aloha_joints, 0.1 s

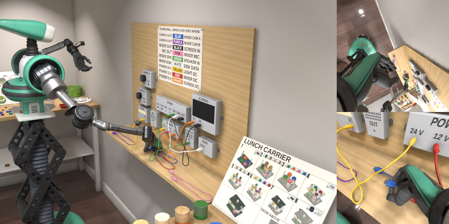R joints 25 45 -19 51 100 -58 -37, 505 -396 -3, -8 51 -86, 98 18 1, 9, tips 18 29 106, 18 63 108, 6 43 74, -10 40 66, -22 39 60. L joints -22 83 43 120 117 -75 134, 406 254 408, 35 -91 -20, -10 -25 96, 20, tips 15 -29 124, 21 -64 125, 4 -65 125, -12 -65 122, -28 -67 109. Torso joints 391. Base. Camera -345 -1966 737, 51 82 -28, 85 -52 1
[-0.376, 1.455, 0.759, 2.095, 2.039, -1.308, 2.335, 0.21, 0.015, -0.029, 0.124, 0.021, -0.064, 0.125, 0.004, -0.065, 0.125, -0.012, -0.065, 0.122, -0.028, -0.067, 0.109, 0.439, 0.779, -0.333, 0.884, 1.739, -1.005, -0.649, 0.09, 0.018, 0.029, 0.106, 0.018, 0.063, 0.108, 0.006, 0.043, 0.074, -0.010, 0.040, 0.066, -0.022, 0.039, 0.060, 0.391, 0.000, 0.000, 0.000]

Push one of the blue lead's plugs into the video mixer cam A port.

[-0.376, 1.458, 0.758, 2.095, 2.040, -1.306, 2.336, 0.21, 0.015, -0.029, 0.124, 0.021, -0.064, 0.125, 0.004, -0.065, 0.125, -0.012, -0.065, 0.122, -0.028, -0.067, 0.109, 0.421, 0.791, -0.330, 0.911, 1.739, -1.004, -0.633, 0.00, 0.019, 0.046, 0.099, 0.021, 0.046, 0.099, 0.006, 0.043, 0.071, -0.010, 0.040, 0.063, -0.021, 0.040, 0.058, 0.391, 0.000, 0.000, 0.000]
